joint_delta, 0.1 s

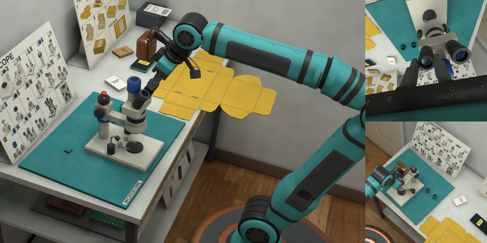R joints 10 -26 113 -1 68 3, 473 -74 284, 42 -9 -91, 21 98 0, 32. Camera 249 1182 1158, 8 -78 -62, -98 -18 10

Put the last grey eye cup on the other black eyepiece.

R501500500500501499513
